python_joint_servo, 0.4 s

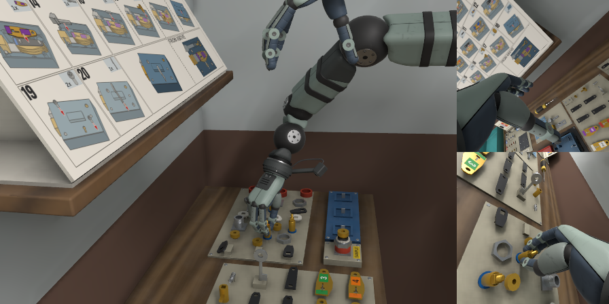R joints 97 6 -34 69 -62 5 -39, 555 -262 829, 1 0 -100, 64 77 1, 7, tips 13 30 104, 20 50 105, 5 49 104, -8 34 53. L joints 164 1 45 99 42 -30 7, 487 21 1233, 0 0 -100, -100 0 0, 81, tips 13 10 103, 18 -89 104, 3 -89 105, -11 -90 102. Torso joints 775. Base. Camera 537 585 1320, 10 -93 -34, -99 -9 -6
right.servo_j([1.687, 0.099, -0.595, 1.203, -1.075, 0.083, -0.688])
right.gripper.move(0.007)
right.move_thumb(0.013, 0.030, 0.104)
right.move_index(0.020, 0.050, 0.105)
right.move_middle(0.005, 0.049, 0.104)
right.move_ring(-0.008, 0.034, 0.053)
left.servo_j([2.868, 0.017, 0.790, 1.736, 0.727, -0.531, 0.114])
left.gripper.move(0.081)
left.move_thumb(0.013, 0.010, 0.103)
left.move_index(0.018, -0.089, 0.104)
left.move_middle(0.003, -0.089, 0.105)
left.move_ring(-0.011, -0.090, 0.102)
torso.move(0.775)
base.move(0.000, 0.000, 0.000)

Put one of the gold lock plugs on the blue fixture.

right.servo_j([1.840, 0.050, -0.643, 1.464, -1.084, 0.143, -0.708])
right.gripper.move(0.000)
right.move_thumb(0.014, 0.039, 0.101)
right.move_index(0.019, 0.044, 0.103)
right.move_middle(0.005, 0.045, 0.103)
right.move_ring(-0.008, 0.034, 0.050)
left.servo_j([2.870, 0.019, 0.791, 1.739, 0.728, -0.530, 0.115])
